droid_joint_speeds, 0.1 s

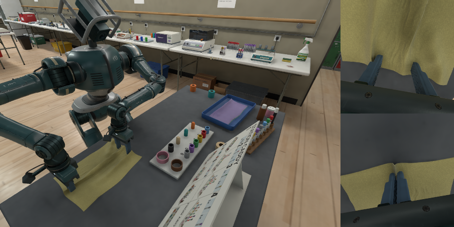R joints 104 69 -121 100 -88 71 -70, 435 -391 749, 0 0 -100, -99 -16 0, 2. L joints 78 -10 -90 71 78 -88 0, 409 -139 749, 0 0 -100, -99 -15 0, 55. Torso joints 256. Base. Camera 963 -430 1333, -56 63 -55, 74 67 1

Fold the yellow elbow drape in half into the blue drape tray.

[0.00, 0.00, 0.00, 0.00, 0.00, 0.00, 0.00, 0.98, 0.01, 0.00, -0.01, 0.02, -0.03, 0.01, 0.02, 0.55, -0.001, 0.000, 0.000, 0.00]
